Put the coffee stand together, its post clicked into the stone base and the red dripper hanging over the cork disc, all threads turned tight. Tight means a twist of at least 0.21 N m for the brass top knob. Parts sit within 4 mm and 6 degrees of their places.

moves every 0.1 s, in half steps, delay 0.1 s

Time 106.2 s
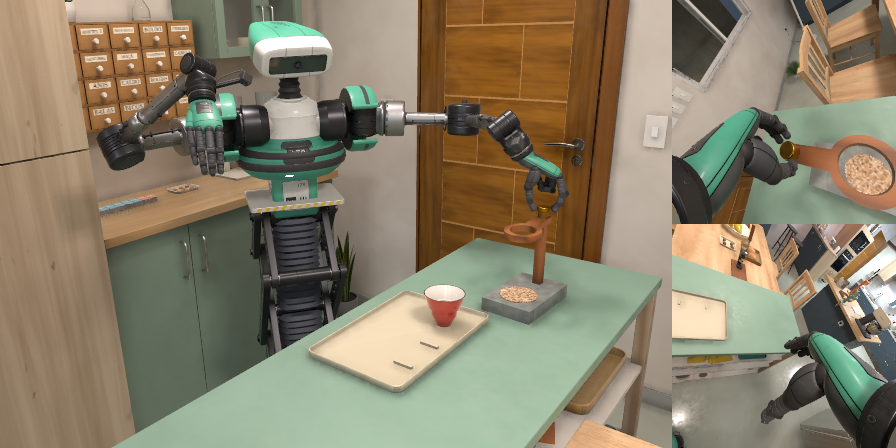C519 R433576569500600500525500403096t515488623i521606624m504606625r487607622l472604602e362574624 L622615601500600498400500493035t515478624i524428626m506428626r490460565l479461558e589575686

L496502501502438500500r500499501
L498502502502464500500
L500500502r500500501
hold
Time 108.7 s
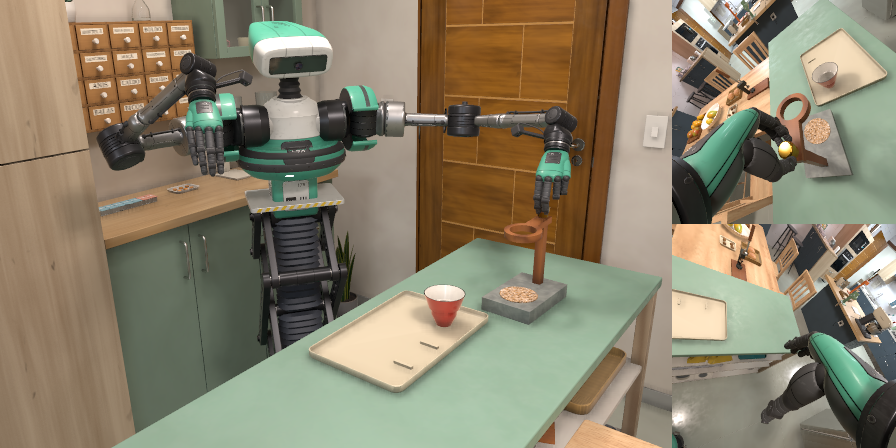C519 R433576569500600500525500403096t515488623i521606624m504606625r487607622l472604602e362574624 L622616601500600500556500583022t516472624i524436625m506436625r490459557l479459552e589576686

hold
hold
L500498500502496500500t499487496i499506498m500506497
L500498500502486500500t500496499i500502499m500502499
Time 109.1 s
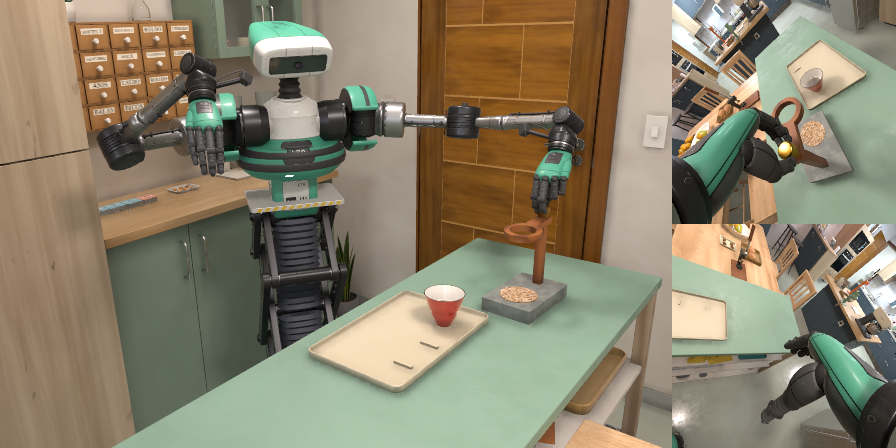C519 R433576569500600500525500403096t515488623i521606624m504606625r487607622l472604602e362574624 L622616601500600499559501581022t515472624i524436625m506436625r490459557l478458551e589576685

L500498500500454500500t501501500i500499500m500499500e514496561
L502498500500420500500t501501500i500498500m500499500
L502498502500404500500t501501500i500498500m500498500
L500500502498402500500t501502500i500498500m500497500
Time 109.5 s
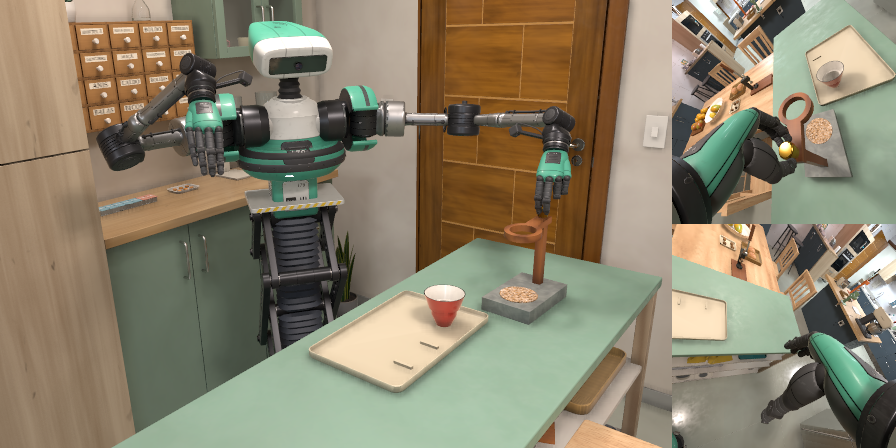C519 R433576569500600500525500403096t515488623i521606624m504606625r487607622l472604602e362575624 L622616601501600500522499598026t515475624i524434625m506434625r490459556l478458551e592575700

L498502502498402500500t500504500i500495500m500494500r500501502l500501501
L498500500498400502500t499503500i499494500m500495500r500501504l500500503
L500500498500400502500m500497500l500501503
L502500498500400500500i500499500r500500506l501502506
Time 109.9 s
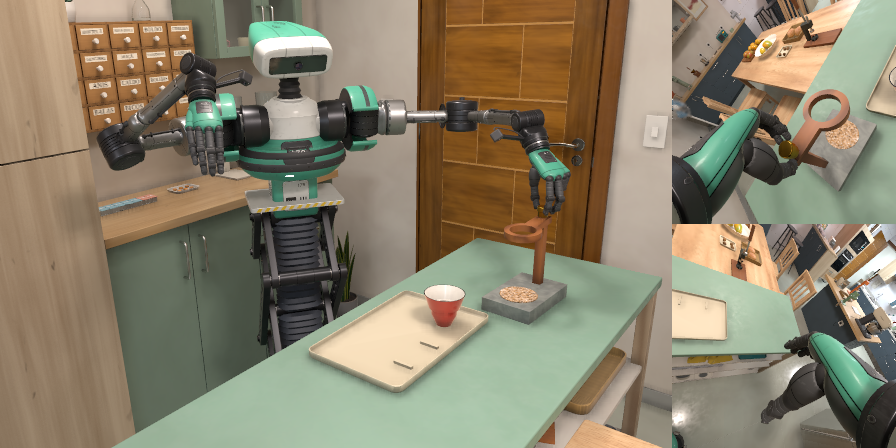C519 R433576569500600500525500403096t515488623i521606624m504606625r487607622l472604602e362575624 L622616601500600499452501588034t515478624i523428625m506428625r490460559l478459553e592575706

L500500500500400500500e500498455
L500500500500400500500r500500504l500500503
L500498500502400500500r500500502l500500502
L500500500504400501500r500500502
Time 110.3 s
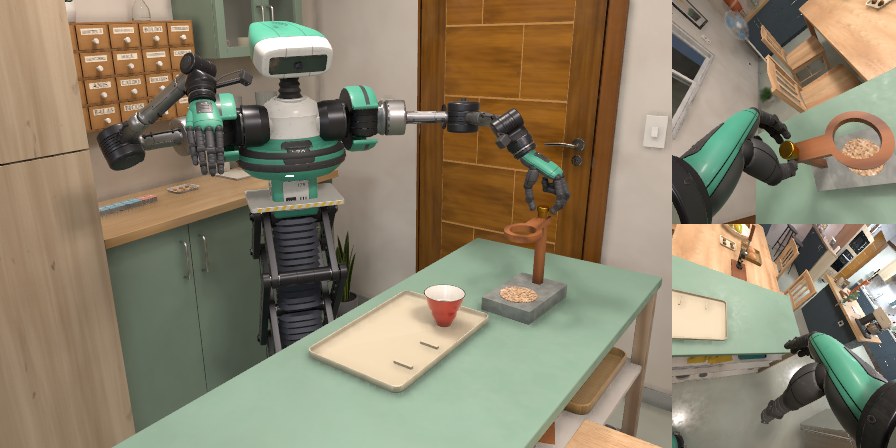C519 R433576569500600500525500403096t515488623i521606624m504606625r487607622l472604602e362574624 L622615601500600498406501534035t515478624i524428625m506428625r490460565l478460558e591575694

L498500500504400501500e478498405
L498500502502406500500
L498500502502440500500
L498500502504476501500
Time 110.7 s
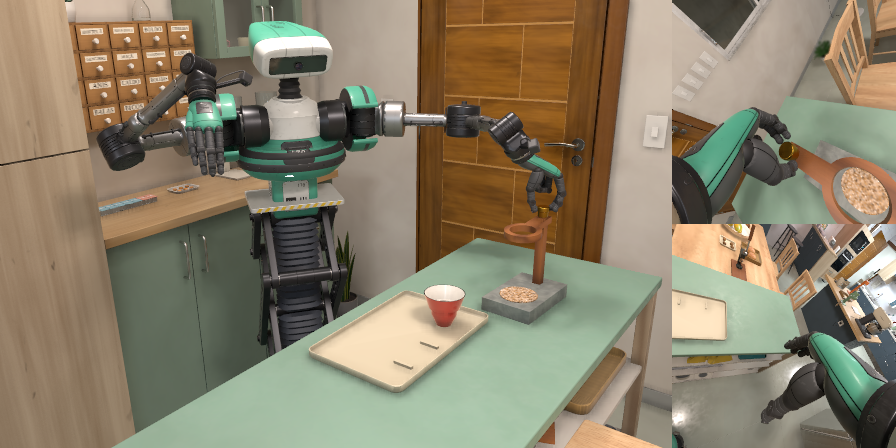C519 R433576569500600500525500403096t515488623i521606624m504606625r487607622l472604602e362575624 L622615601501600498406500467035t515478624i524428625m506428625r490460566l479461559e587575678

hold
hold
L500500502500500500500
hold
